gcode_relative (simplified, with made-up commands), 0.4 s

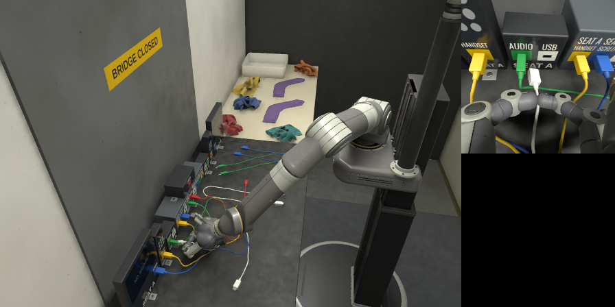R 646 414 26, 73 -7 -68, -5 -100 6, 0, tips 0 -12 158, 30 111 168, 0 7 160, -30 111 168. Camera 225 1206 1047, 24 -78 -58, -96 -27 -3

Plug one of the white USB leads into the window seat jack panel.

G91 G1 X-0.7 Y-0.5 Z1.6 A0.0 B0.0 C0.0 S0.4
M100 (index) 0.0 -5.6 2.4
M100 (ring) 0.0 -4.2 2.7
